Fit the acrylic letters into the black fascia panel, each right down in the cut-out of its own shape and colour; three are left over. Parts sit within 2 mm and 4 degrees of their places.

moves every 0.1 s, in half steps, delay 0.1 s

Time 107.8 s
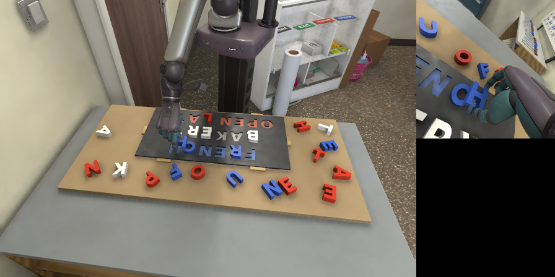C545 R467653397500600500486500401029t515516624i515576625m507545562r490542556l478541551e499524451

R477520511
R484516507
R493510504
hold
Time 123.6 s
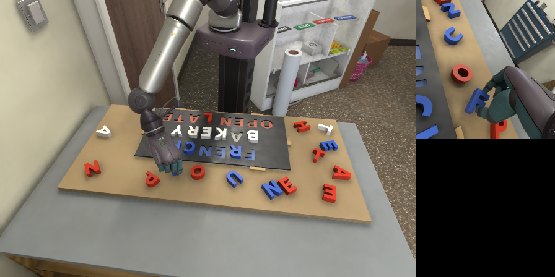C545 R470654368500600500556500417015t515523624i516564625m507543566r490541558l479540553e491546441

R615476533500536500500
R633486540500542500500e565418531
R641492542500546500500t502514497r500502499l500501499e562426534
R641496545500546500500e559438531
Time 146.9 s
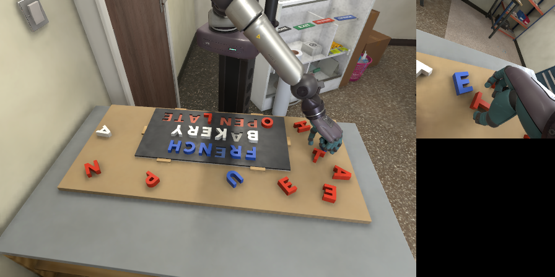C545 R594655389500600500582500443037t515511624i515583626m506543574r490540565l479539559e511546437

R500508503t500505500i500496500
R500516503
R500522503i500495500
R500522503t500504500i500495500
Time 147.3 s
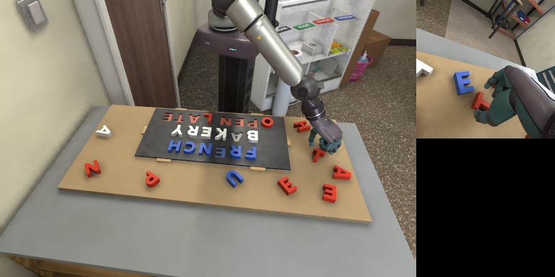C545 R594656389500600500582500443032t515515624i515579626m506543574r490540565l479539559e511547437

R500520503i500494500
R499518504t500504500i500494499
Rt500504500i500493499
Rt500504500i500494500
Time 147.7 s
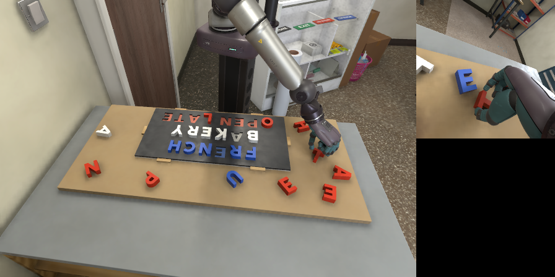C545 R594660389500600500582500443024t515519624i515572625m506543574r490540565l479539559e513549437

R500502503t501500500i500500501
Rt501505499i501496499m500500499
Rt501510498i502490497m500500497r500501498l501501498
Rt500512498i501488497r500500497
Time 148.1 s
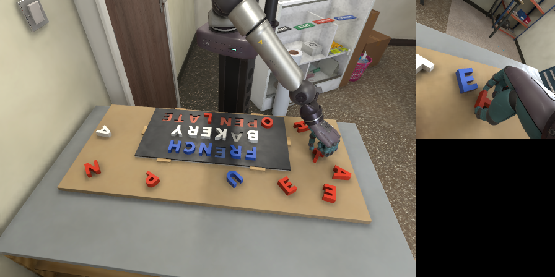C545 R594660389500600500582500443022t515521624i516570625m506543573r490540565l479539559e513549436

Rm500500497r500500497l501500497
Rt501513498i501488498m500500497r500500497l500500498
Rm500500497r500500497l500500498
Rm500500497r500500497l500500498
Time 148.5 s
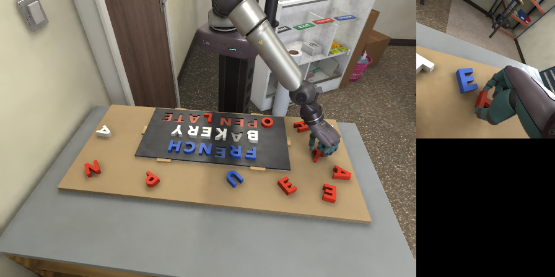C545 R594660389500600500582500443021t515521624i515570625m506543569r490540561l479539556e513549436

hold
Ri501487497m500500497r500501497l500501498
R499486501
R499464501m500500497l500501498
R492448506500504500500m500501498r499501499
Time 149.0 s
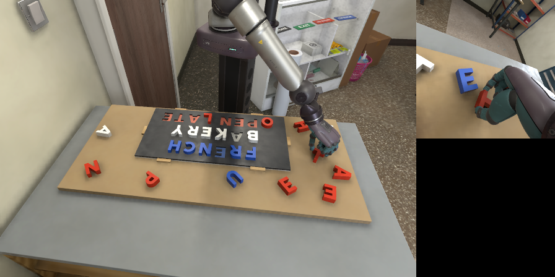C545 R594660389500600500582500443021t515521624i515570625m506544565r490541558l479540553e513549436

R480448511500512500500
R465460518500522500500m500501499r500501499l500501499
R451476524500530500500
R439484527500536500500e634392575
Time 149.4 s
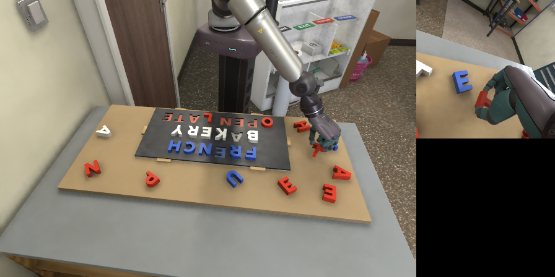C545 R592653390500600500579500439021t515521624i514570625m506545563r490542557l478541552e514540440

R428488527500542500500r500501499e653408588
R419486527499548499500
R412488525497552500500
R409490525497554500500
